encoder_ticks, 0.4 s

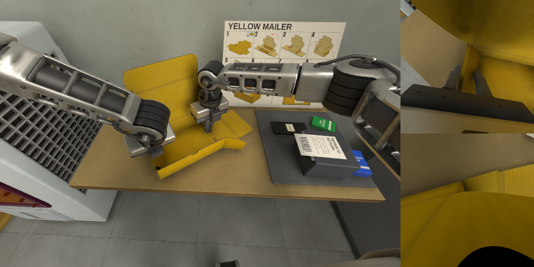R joints 80 20 -96 77 -98 78 -144, 498 -77 16, 1 1 -100, 38 -93 0, 2. L joints 104 18 -126 116 -110 74 -54, 408 111 47, 34 25 -91, 42 -90 -9, 34. Torso joints 462. Base. Head -6 50. Camera 115 -8 451, 64 -7 -76, -11 -99 0
2954,2278,958,2922,936,2937,406,2,3235,2254,616,3363,793,2885,1433,34,462,0,0,2048,1979,2617

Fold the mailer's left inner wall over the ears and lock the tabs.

2938,2271,950,2910,933,2927,396,0,3223,2248,556,3422,606,2914,1579,9,461,0,0,2048,1978,2616
